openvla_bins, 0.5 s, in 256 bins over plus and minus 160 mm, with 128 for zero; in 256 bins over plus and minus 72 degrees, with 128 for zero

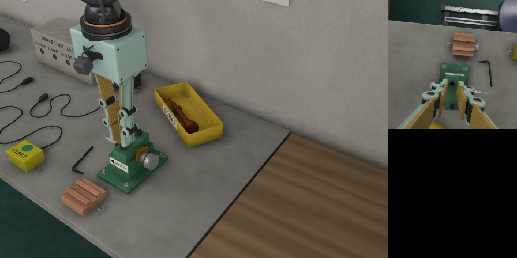R -157 7 866, 0 78 63, -79 -39 47, 23. Camera 1482, 1 -78 -62

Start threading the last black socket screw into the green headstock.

127 137 133 128 125 126 33
